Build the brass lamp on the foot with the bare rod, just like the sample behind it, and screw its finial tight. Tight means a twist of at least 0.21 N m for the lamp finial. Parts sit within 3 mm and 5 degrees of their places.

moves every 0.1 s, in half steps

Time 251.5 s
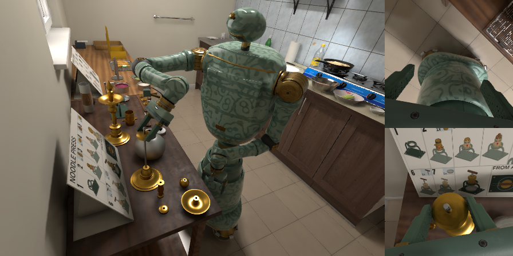C534 R462615402447575460439500579057e447578481 L546716432500600500420500560110e612650457

R502518501503498495500
R502510501504500493500
R501502503
hold
hold
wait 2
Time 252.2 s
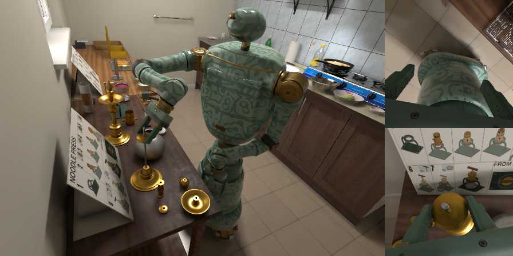C534 R462617402450578461439500579057e447579481 L546716432500600500420500560110e612650457

R500522500500500500490
R500550500
R502570501
R501576503
R501578503
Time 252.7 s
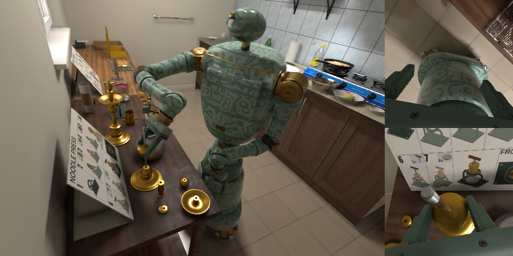C534 R462633402450578462439500579057e448587482 L546716432500600500420500560110e612650457

R501578503
R501576503
R501572503
R501558503
R501542503
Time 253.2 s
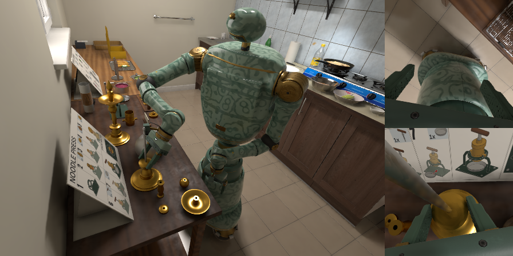C534 R462650402450578461439500579057e450598483 L546716432500600500420500560110e612650457

R501526503
R501516503
R501508503
R499502502502500501519
hold
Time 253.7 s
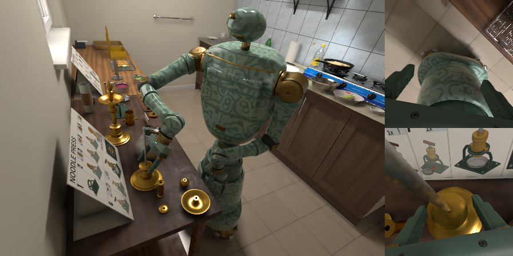C534 R462655402450577461439500579076e451601484 L546716432500600500420500560110e612650457

hold
hold
hold
R502498501
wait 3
R520472510
R543448514500500500477e498478492
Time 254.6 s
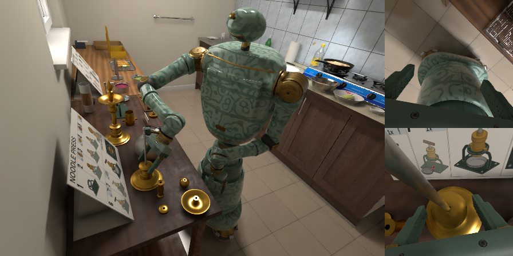C534 R462654402450578462439499579076e451600483 L546716432500600500420500560110e612650457

R569448495500496500500e514480469
R585466468500492500500e536490445
R589488442500492500500e553502432
R580504434500492500500e562506433
R553528444500492500500
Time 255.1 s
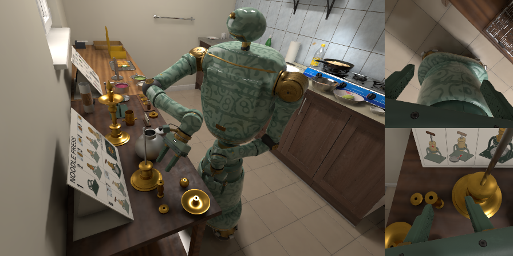C534 R483646393452578459434499575053e461598470 L546716432500600500420500560110e612650457

R521542459
R504532479
R500512493498498499500
hold
hold
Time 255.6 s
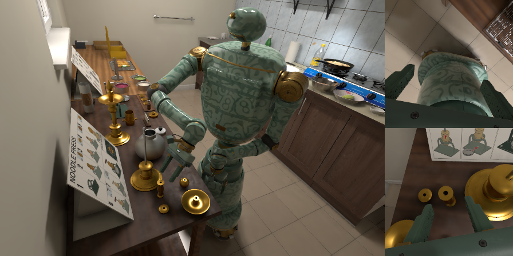C534 R486652388453578458432500574053e466601467 L546716432500600500420500560110e612650457

hold
hold
hold
R500500500
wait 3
R493518493
R486536484
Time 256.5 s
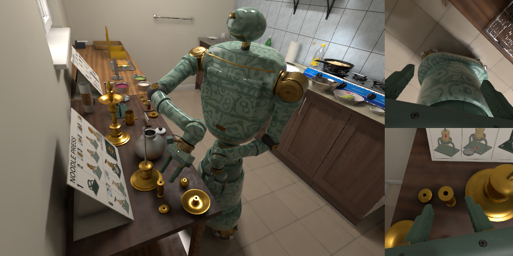C534 R485654387453578457432500574053e466601467 L546716432500600500420500560110e612650457

R484546481
R484544481
R486538484
R488530488
R489526491
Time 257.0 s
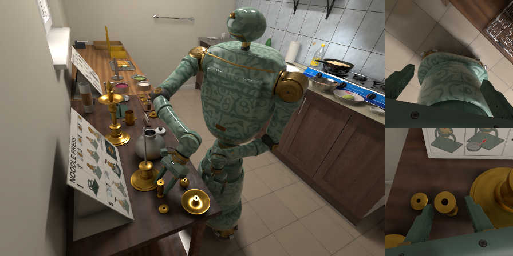C534 R481664382453578458433500574053e470605466 L546716432500600500420500560110e612650457

R493522493
R496512495
hold
hold
R500500500500500500462
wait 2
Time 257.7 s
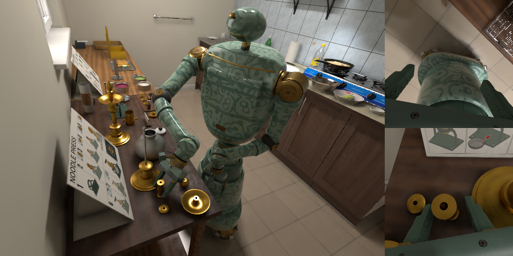C534 R480668381453578457432500574053e471606466 L546716432500600500420500560110e612650457

hold
hold
hold
hold
hold
R499466502e488480497
